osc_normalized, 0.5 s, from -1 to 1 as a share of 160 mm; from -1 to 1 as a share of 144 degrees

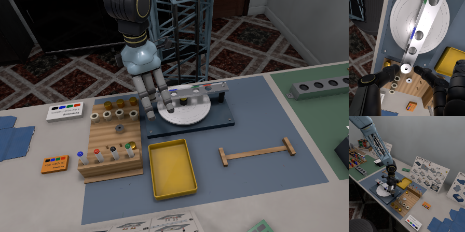R 472 -325 122, 0 -1 -100, 99 11 0, 35, tips 0 -31 176, 30 122 159, 0 28 178, -30 124 157. Base. Camera 1010 -391 620, -62 18 -77, 34 94 -6

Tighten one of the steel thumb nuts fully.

[-0.004, 0.008, -0.001, 0.002, 0.000, 0.409, 0.54, 0.000, 0.000, 0.000, 0.000, 0.000, 0.000, 0.000, 0.000, 0.000, 0.000, 0.000, 0.000, 0.000, 0.000, 0.000]
